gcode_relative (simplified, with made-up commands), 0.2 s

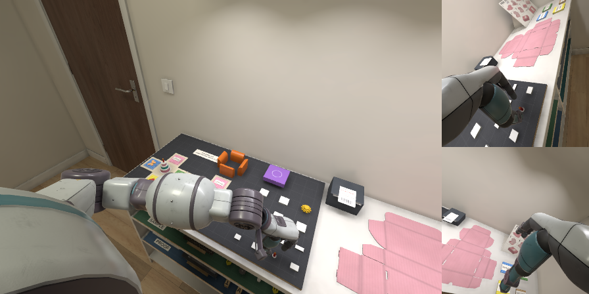R 631 -441 534, 0 0 -100, 100 0 0, 119, tips 21 -14 152, 30 130 154, 6 130 155. L 502 120 73, 0 1 -100, -81 58 0, 19, tips 21 -30 153, 23 -86 155, 9 -54 93. Base. Head 39 37. Camera 140 55 724, 62 51 -60, 63 -77 0

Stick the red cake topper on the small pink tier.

T2 G91 G1 X0.3 Y0.2 Z-3.5 A0.0 B0.0 C0.0 S19.1
